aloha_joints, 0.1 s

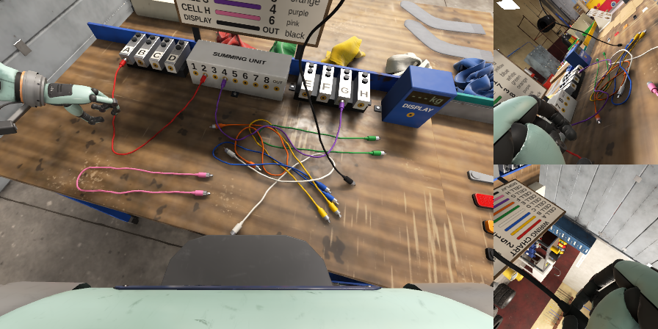R joints 132 63 -53 108 111 -123 30, 413 -141 644, 77 -56 -29, 59 81 0, 2, tips 15 28 90, 15 48 92, 5 37 52. L joints 17 66 -1 100 140 -88 -33, 430 320 142, 9 -29 -95, -28 91 -30, 13, tips 14 -21 90, 14 -58 91, 5 -36 62. Torso joints 272. Base. Head 0 57. Camera 109 1 529, 46 0 -89, 0 -100 0
[0.304, 1.152, -0.022, 1.750, 2.436, -1.530, -0.574, 0.16, 0.014, -0.021, 0.090, 0.014, -0.058, 0.091, 0.005, -0.036, 0.062, 2.303, 1.104, -0.920, 1.881, 1.934, -2.148, 0.523, 0.02, 0.015, 0.028, 0.090, 0.015, 0.048, 0.092, 0.005, 0.037, 0.052, 0.272, 0.000, 0.000, 0.000, 0.002, 1.000]

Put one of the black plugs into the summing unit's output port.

[0.305, 1.152, -0.021, 1.750, 2.437, -1.530, -0.574, 0.16, 0.014, -0.021, 0.090, 0.014, -0.058, 0.091, 0.005, -0.036, 0.062, 2.228, 1.021, -0.935, 1.906, 1.880, -2.102, 0.610, 0.00, 0.016, 0.047, 0.079, 0.020, 0.029, 0.077, 0.005, 0.037, 0.052, 0.271, 0.000, 0.000, 0.000, 0.002, 0.999]
